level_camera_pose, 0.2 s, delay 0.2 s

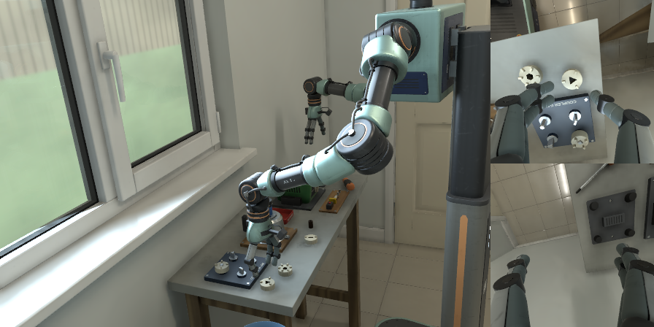R 269 580 1974, 0 100 0, -58 0 -82, 126, tips 0 -75 146, 12 74 147, -12 74 147. L -16 678 1084, 0 100 0, -64 0 -77, 54, tips 0 36 145, 12 -35 146, -12 -35 146. Base. Camera 745, -3 33 95, 100 10 0
R567645743500600500442500418126t500500500i500500500m500500500 L496670521500600500436500423054t500500500i500500500m500500500 B500500500

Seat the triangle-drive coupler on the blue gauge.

L498671520500600500436500423055
